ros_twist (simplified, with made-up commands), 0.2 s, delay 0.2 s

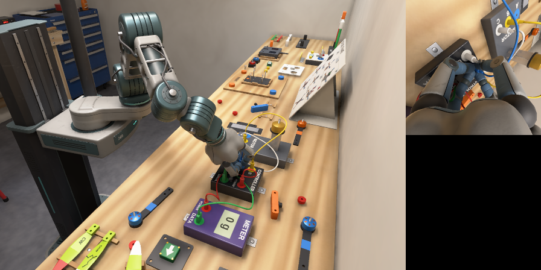R 618 -84 56, 35 45 -82, 91 3 41, 6, tips 0 -9 153, 17 0 157, 0 16 156, -7 0 153. Base. Camera 677 -719 570, -22 81 -55, 96 26 1

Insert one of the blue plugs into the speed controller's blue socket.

twist: {linear: {x: -0.002, y: 0.001, z: 0.008}, angular: {x: 0.00, y: 0.00, z: 0.00}}
gripper: {position: 0.000}
thumb: {thumb_x: 0.000, thumb_y: -0.039, thumb_z: 0.024}
index: {index_x: 0.061, index_y: 0.000, index_z: 0.042}
middle: {middle_x: 0.000, middle_y: 0.061, middle_z: 0.046}
ring: {ring_x: -0.056, ring_y: 0.000, ring_z: 0.041}
cmd_vel: {linear: {x: 0.000, y: 0.000}, angular: {z: 0.00}}
